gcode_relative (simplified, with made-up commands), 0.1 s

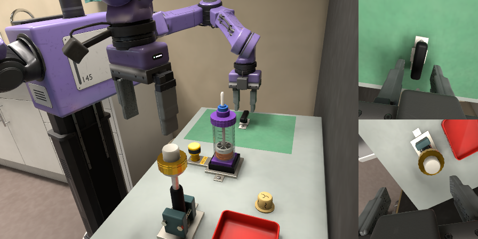R 500 -186 251, 0 0 -100, 99 -12 0, 94. L 453 290 65, 0 0 -100, -97 -23 0, 42. Base. Camera 798 -452 436, -59 68 -44, 79 61 -11

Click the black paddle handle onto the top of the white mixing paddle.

T2 G91 G1 X0.1 Y0.0 Z-8.2
